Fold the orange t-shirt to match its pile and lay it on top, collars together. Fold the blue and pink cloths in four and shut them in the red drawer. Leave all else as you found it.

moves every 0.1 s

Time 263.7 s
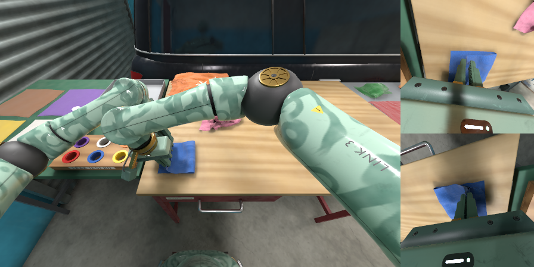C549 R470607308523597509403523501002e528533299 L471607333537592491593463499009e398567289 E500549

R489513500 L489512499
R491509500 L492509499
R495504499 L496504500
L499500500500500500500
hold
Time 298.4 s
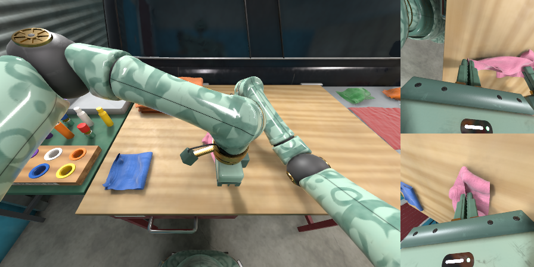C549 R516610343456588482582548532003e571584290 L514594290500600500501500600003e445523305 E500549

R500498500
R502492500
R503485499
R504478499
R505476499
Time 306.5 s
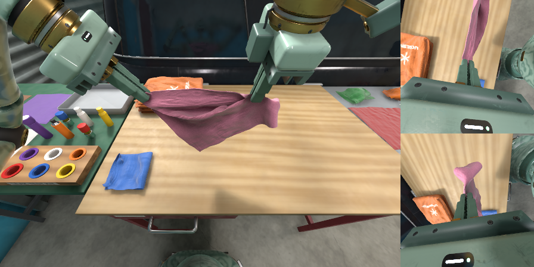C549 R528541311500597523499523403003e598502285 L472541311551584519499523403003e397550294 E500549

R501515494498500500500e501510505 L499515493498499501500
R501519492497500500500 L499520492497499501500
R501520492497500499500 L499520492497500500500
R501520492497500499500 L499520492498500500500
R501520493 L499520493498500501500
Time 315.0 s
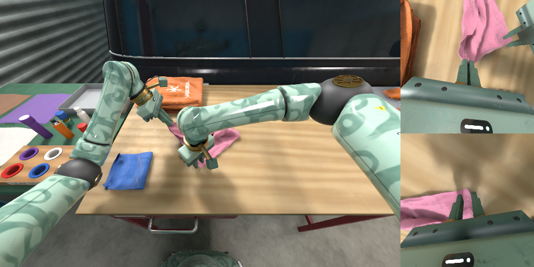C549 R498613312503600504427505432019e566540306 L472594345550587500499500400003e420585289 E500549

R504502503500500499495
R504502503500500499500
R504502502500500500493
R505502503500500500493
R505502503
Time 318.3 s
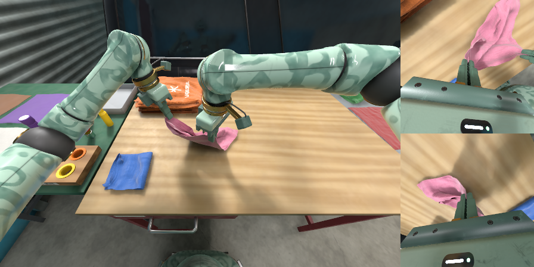C549 R510586320500600504442503418002e580526302 L473582342526596502569482430003e411564298 E500549

R507488501500496500500 L501491495496483504500
R507488501500496500500 L501491494496483503500
R507488501500495500500 L501490495497483503500
R506489501500495499500 L501490495497484504500
R506489501500495499500 L501490495496484504500
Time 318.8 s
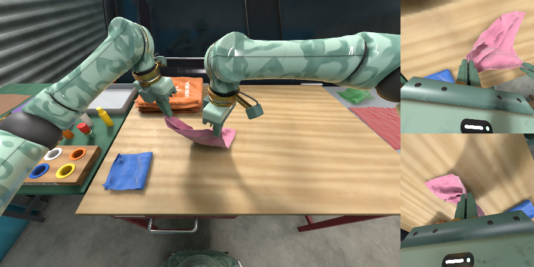C549 R513581321500600504449503414002e583523300 L474578340520598503586484452003e409555299 E500549

R507489501500495500500 L500491495496483503500
R507488501500495500500 L501491495496483503500
R507488501500495500500 L501491494496484504500
R506489500500495500500 L501491494496484504500
R506489500500495500500 L501491494497483504500
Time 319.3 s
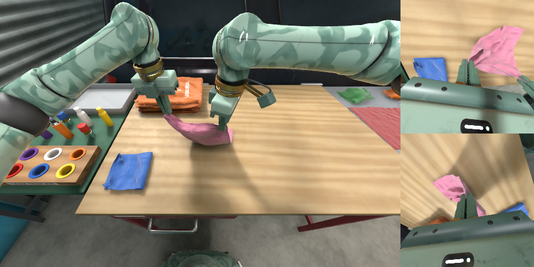C549 R516575322500600504457503410002e586521299 L474573337512599500598488485003e409545301 E500549

R506489499500495499500 L501490493498483503500e500486500
R505490498500496499500e504498498 L500490492499485501500
R503493498500497500500 L500494495500490500500
L500498498
hold
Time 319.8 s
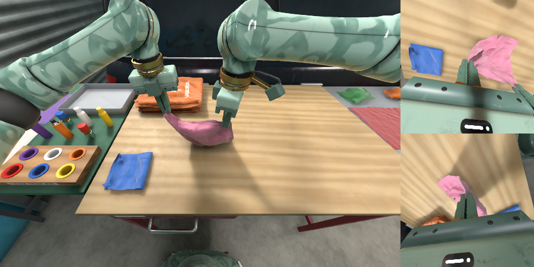C549 R518571322500600504462503408002e588520298 L474570335510600501599490503003e408540301 E500549

hold
hold
hold
R502496498501498500500 L500496496500493501500
R504491496501496500500 L500492493500486502500
R505489495500495500500 L501489491500483502500
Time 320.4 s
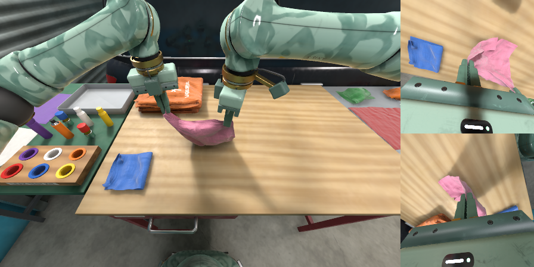C549 R519569321500600504465504406002e589519297 L474568333508600502598492516003e408537301 E500549

R504489496500495499500 L501489490500483501500
R504489497500495499500 L501490491500483501500
R504489496500495500500 L500490491500483501500
R505489496500495500500 L501490491500483502500
R505489496501495500500 L501490490500483502500
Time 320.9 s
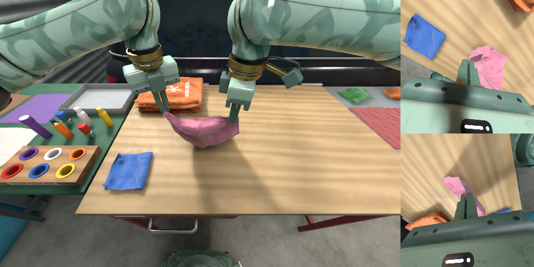C549 R522564319500600504473504404002e591516295 L475564328504600505589494545003e407528299 E500549

R505490496501495500500 L501490490500483501500
R504490495500495499500 L500490491500483501500
R504489495500495499500 L500490491500484501500
R504489495500495500500 L501490490500484501500
R504490494501496500500 L501490488500483501500
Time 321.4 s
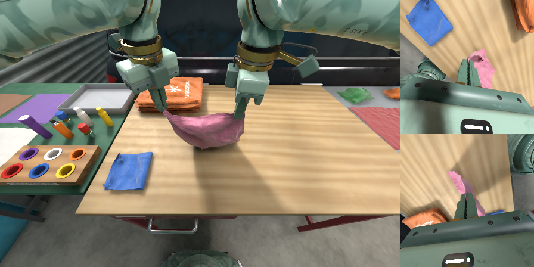C549 R524558317500600505482505402002e593513293 L475559324500600506571496570003e407519297 E500549

R503490492501496500500 L501489487500482500500
R502489491501496499500 L500489486500482499500
R502489491501496499500 L499490485500482498500
R502490491500496500500 L499490485501483498500
R502490490500496500500 L500489486501483499500
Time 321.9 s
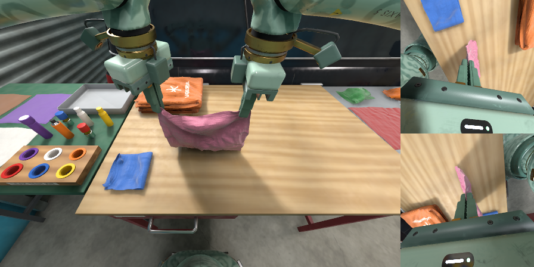C549 R525553313500600507489507401002e595510291 L475553316501600507545493589003e405510293 E500549

R502490490501496500500 L501489486500482499500
R502489491501496500500 L501490485500482499500
R502489491501496499500 L500490485500482498500
R502490490500496499500 L500489486501483499500
R501490490501496500500 L500489486501483499500
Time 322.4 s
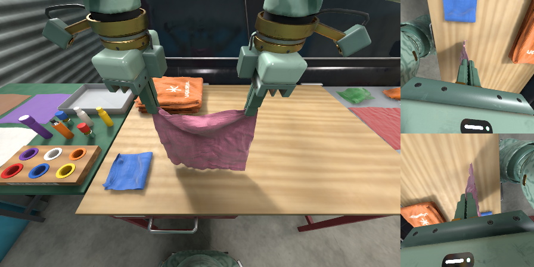C549 R526548308500600508496508400002e596506288 L475548309500600508514492599003e404501288 E500549

R502491491501496500500 L500490486501484499500
R502494494 L500494491500489499500
R500497498
hold
R500500500500499500500
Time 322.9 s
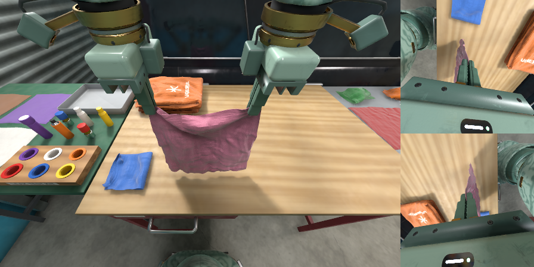C549 R526546306500600509499509400002e596505287 L475546306500600509501491600003e404497284 E500549

L500499499
hold
hold
hold
hold
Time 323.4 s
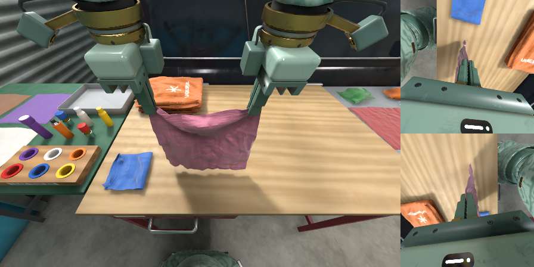C549 R526546306500600509499509400002e597505287 L475546306500600509501491600003e404497284 E500549

hold
hold
hold
hold
hold
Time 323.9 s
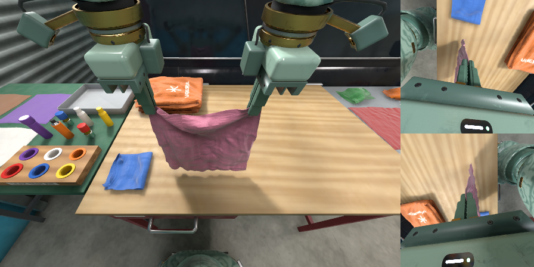C549 R526546306500600509499509400002e597505287 L475546306500600509501491600003e404497284 E500549

hold
hold
hold
hold
hold
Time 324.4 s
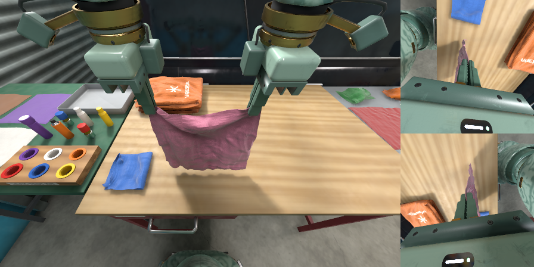C549 R526546306500600509499509400002e597505287 L475546306500600509501491600003e404497284 E500549

hold
hold
hold
hold
hold
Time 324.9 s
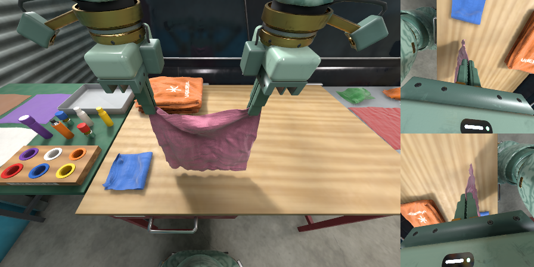C549 R526546306500600509499509400002e597505287 L475546306500600509501491600003e404497284 E500549

hold
hold
hold
hold
hold
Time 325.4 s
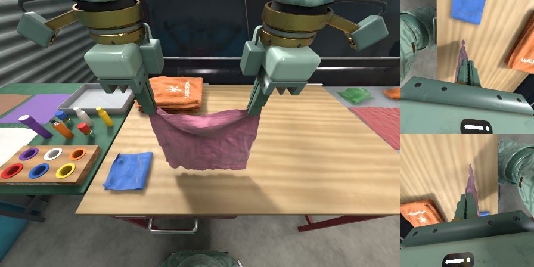C549 R526546306500600509499509400002e597505287 L475546306500600509501491600003e404497284 E500549

hold
hold
hold
R502496506501500500500 L498493505502500500500
R504493512503500500500 L497487511503500500500
R504492515504500500500 L496486515503500500500
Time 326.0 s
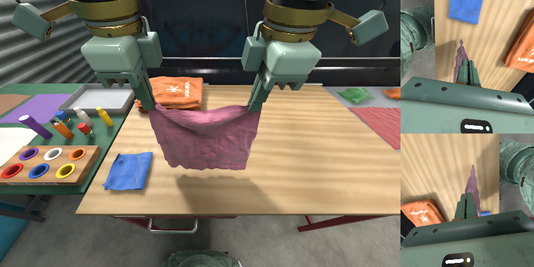C549 R527545308500599511499511401002e597505287 L474544309500599511501489599003e404496284 E500549

R504493516504500500500 L497488516503500500500
R503495517 L497491518503500500500
R503497518502500500500 L498494519
R502499520 L499497520501500500500
R502499521 L499498520502500500500
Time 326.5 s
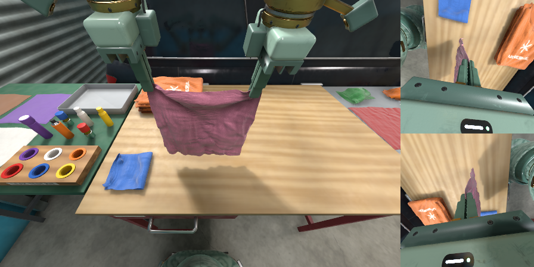C549 R529543318500599514499514401002e596506288 L473540319500599514501486599003e405497285 E500549

R501499521502500500500e496509507 L500499520
R501499520 L500499521
R501500520 L500499521501500500500
R502499521501500500500 L499499521
R501499521502500500500 L499499520502500500500
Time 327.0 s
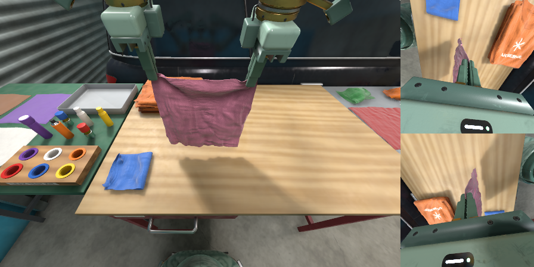C549 R530543329500599516499516401002e593509291 L473539330500599516501484599003e409499289 E500549

R501500521 L499499520
R501501520502499500500 L500500520
R501501521 L500501521502500500500
R501502521502500500500 L500502521
R500502521 L499503521502500500500
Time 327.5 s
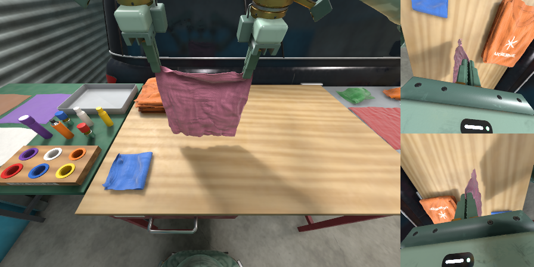C549 R530543340500598518499518402002e589512295 L473540341500598518501482598003e413502292 E500549

R500502520502500499500 L500502520
R500502520 L500502520502500500500
R500502520502500500500 L500502520
R500502519 L499502520502499500500
R501502512502500500500 L500501512
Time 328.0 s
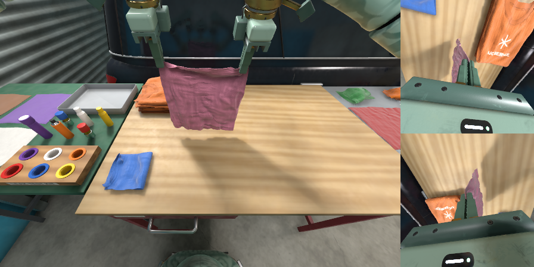C549 R530545351500598520499520402002e584515298 L473541352500598520501480598003e418506296 E500549

R500500504 L500500504501500500500
hold
hold
hold
hold
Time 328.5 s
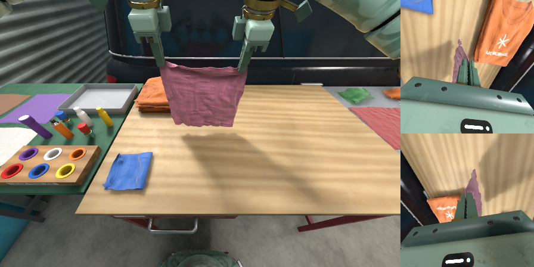C549 R530545353500598521499521402002e584516298 L473542353500598521501479598003e418506296 E500549

hold
hold
hold
hold
hold
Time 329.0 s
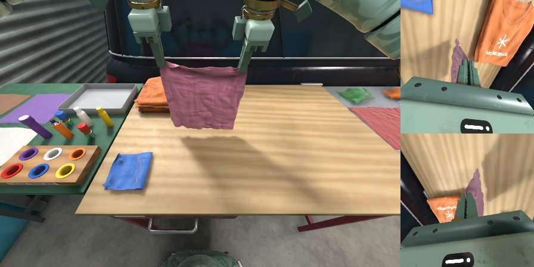C549 R530545353500598521499521402002e584516298 L473542353500598521501479598003e418506296 E500549

hold
hold
hold
hold
hold
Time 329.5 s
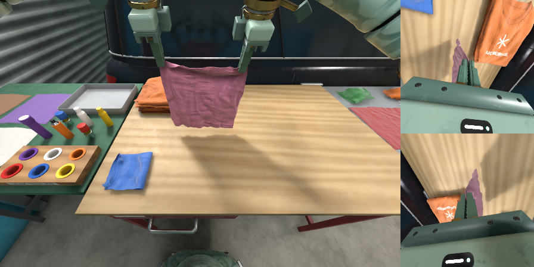C549 R530545353500598521499521402002e584516298 L473542353500598521501479598003e418506296 E500549

hold
hold
hold
hold
hold
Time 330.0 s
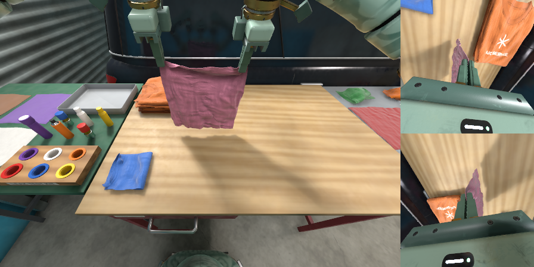C549 R530545353500598521499521402002e584516298 L473542353500598521501479598003e418506296 E500549

hold
hold
hold
hold
hold
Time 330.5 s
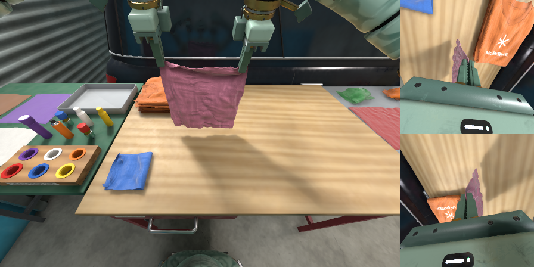C549 R530545353500598521499521402002e584516298 L473542353500598521501479598003e418506296 E500549

hold
hold
hold
R501504500 L499505500
R502508500499500500500 L499511500499500500500
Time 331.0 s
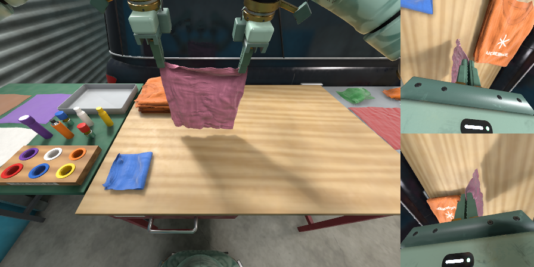C549 R531546353500598521499521402002e584516298 L472543353500598521501479598003e418506297 E500549

R502510501 L498514501
R502510499499500500500 L498513499499500500500
R501512491499500500500 L499514491498500500500
R500515483498500500500 L500515483498500500500
R500516480497499500500 L500516480498500500500
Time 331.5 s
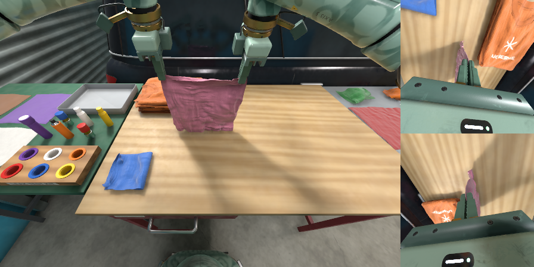C549 R531553349500598518499518402002e587520298 L472551349500598518501482598003e415510297 E500549

R500516479497499500500 L500516479498500500500
R500515480497500500500 L500515480497500500500
R500514480497500500500e509509498 L500514481497500500500
R501514481497500500500 L500514482497500500500
R500514482498500500500 L500514481497500500500
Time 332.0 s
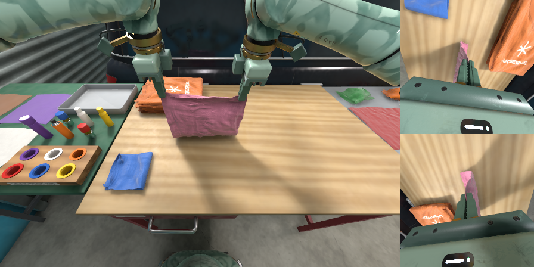C549 R531562339500599513499513401002e592524297 L472560340500599513501487599003e409513296 E500549

R500514482498500500500 L500514481497500500500
R500513482497500500500 L500514482
R500513481 L500514482498500500500
R500513481498500500500 L500513482498500500500
R500513481498499500500 L500513481498500500500
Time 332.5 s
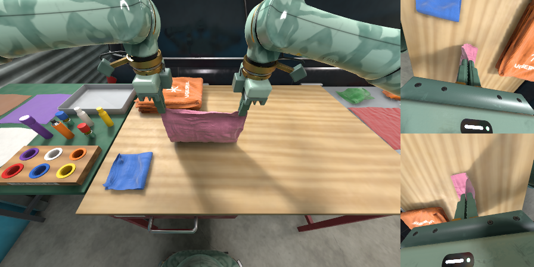C549 R531568331500599510499510401002e596527295 L472566331500599510501490599003e405515295 E500549

R500513482498500500500 L500513481498500500500
R500513482498500500500 L500512482498500500500
R500513481498500500500 L500512482498500500500
R500512481 L500512481498500500500
R500511482498500500500 L500511481498500500500
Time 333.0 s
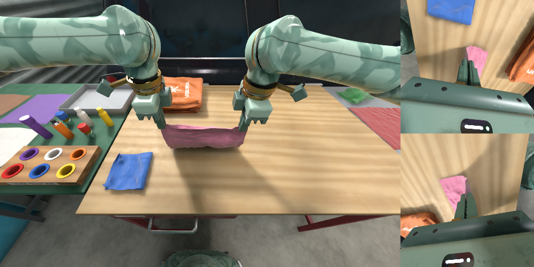C549 R531576320500600507499507400002e600530294 L472574321500600507501493600003e402517294 E500549

R500510482 L500510482498500500500
R500510482498499500500 L500510482498500501500
R500510481498499500500 L500511482498500501500
R500510481498500500500 L500510482498500500500
R500509482498500500500 L500509482
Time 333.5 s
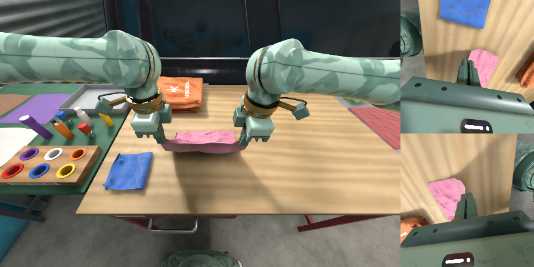C549 R531582311500600504499504400002e602532293 L472580312500600504501496600003e401519294 E500549

R500508482498500499500 L500507482498500500500
R500507482498500500500 L500507482e497505500
R500506483498500500500 L500507482498500500500
R500506483498500500500 L500507483498500500500
R500506483498500500500 L500506483
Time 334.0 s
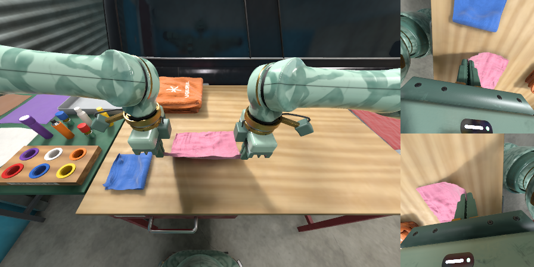C549 R531585302500600501499501400002e603533292 L472584303500600501501499600003e400521294 E500549

R500505482e501507500 L500505483499500500500
R500504483e501505500 L500504483
R500504483 L500504483
R500503485 L500503484
R500502490 L500502490
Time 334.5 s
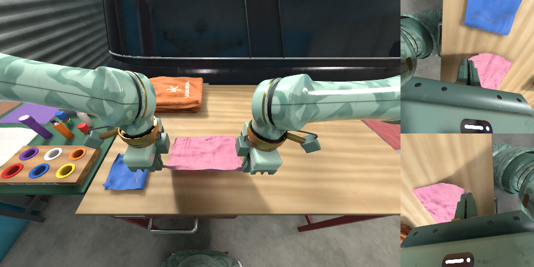C549 R531587294500600501499501400002e604534292 L471586294500600500501500600003e399521294 E500549

hold
R500500499
hold
L500499499
hold
hold
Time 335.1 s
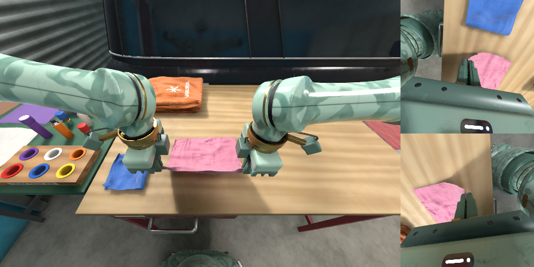C549 R531588293500600500499500400002e604534292 L471586294500600500501500600003e399521294 E500549

R501498506499499500500 L501498505499500500500
R501496512498499500500 L501496510
R501496514498500500500 L501496513499500500500
R501496514 L501496513498500500500
R501495514499500500500 L501495512
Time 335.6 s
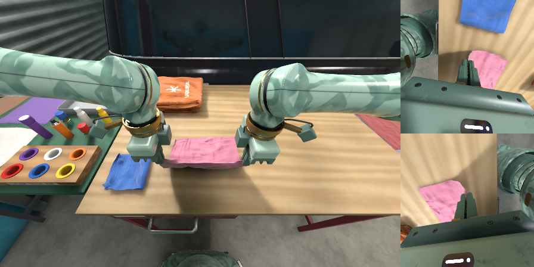C549 R531586300500600498499498400002e604534292 L472584300500600497501503600003e400521294 E500549

R502495514498500500500 L501495512499500500500
R501498514498500500500 L501498513498500500500
R501500514498500500500 L501501513497500500500
R501501515497500500500 L501501513497500500500
R502501515497500500500 L501501513497500500500
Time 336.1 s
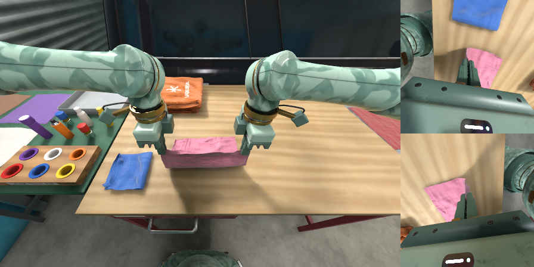C549 R532585308500600493499493400002e603535293 L473584307500600493501507600003e402522295 E500549

R502501514497500500500 L501501513497500500500
R501502514497500500500 L501502513497500500500
R501504514497500500500 L501504513497500500500
R501506513497500500500 L501506513497500500500
R501507513496500500500 L501508513496500500500
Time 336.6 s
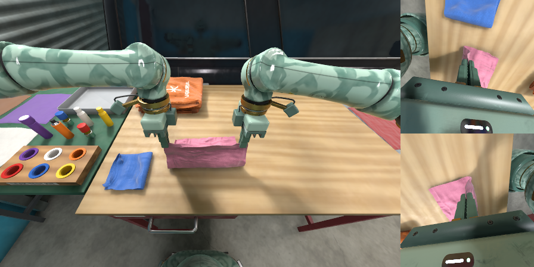C549 R533588315499599487499487401002e600537294 L473586314500599486501514599003e404524297 E500549

R501507513496500500500 L500508513496500500500
R500507513496500500500 L500508513496500500500
R501507512496500500500 L501508512497500500500
R501508512496500500500 L501508512497500500500
R500508511497500500500 L500509511497500500500
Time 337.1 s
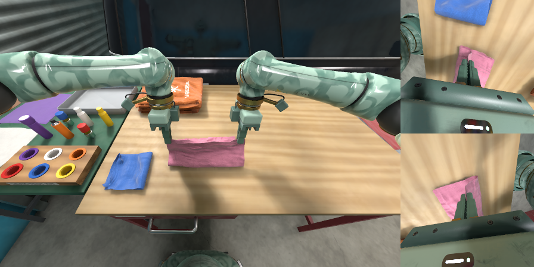C549 R533592322499598479499479402002e597540296 L474591320499598479501521598003e408529300 E500549

R500509510497500499500 L500510510496500500500
R501509510496500499500 L500510510496500500500
R501509511496500500500 L500509510496500500500
R501509511497500500500 L500509511497500500500
R500510511496500500500 L501512511496500500500
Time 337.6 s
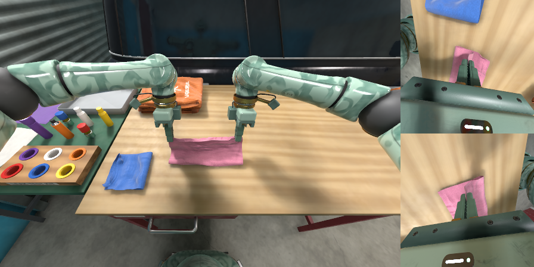C549 R533597328500596473499473404002e592543299 L474596326499596472501528596003e413533302 E500549

R500512512496500500500 L500514511496500500500
R500513513496500500500 L500514512496500500500
R500512511496500500500 L500513511496500500500
R500508506 L500508507
hold
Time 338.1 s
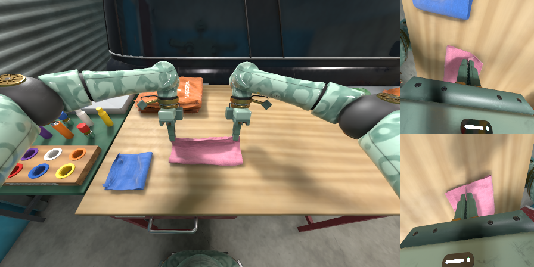C549 R533603333500594466499466406002e586546301 L474602331499594466501534594003e419538304 E500549

R500499500500500500500
hold
hold
R500503503498500500500 L499504504498500500500
R501507506497500500500 L499507508497500500500
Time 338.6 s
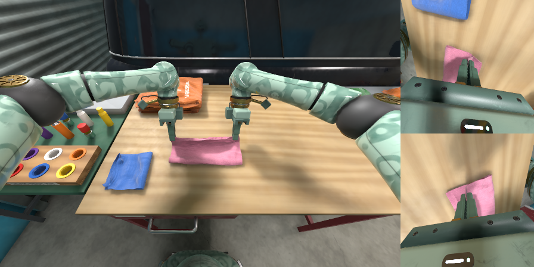C549 R533603334499593464499464407002e585547301 L474603333499593464501536593003e420539305 E500549

R501510507496500500500 L499510510496500500500
R501509507497500500500 L499509509497500500500
R500508506498500500500 L499508508497500500500
R500507506498500500500 L499508507498500500500
R500508506497500499500 L499509507498500500500
